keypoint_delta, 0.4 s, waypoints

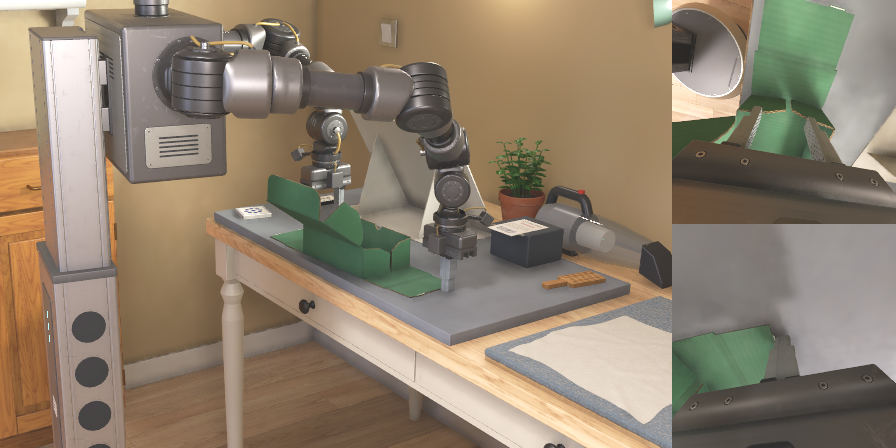R 237 696 1850, 0 100 -1, 60 -1 -80, 0. L -17 632 2116, -1 100 0, 80 1 61, 61. Base. Camera 733, 0 29 96, 100 -1 0

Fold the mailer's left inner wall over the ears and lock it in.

R497470504490497514490500514 L498510499506498504499500498 B500500500
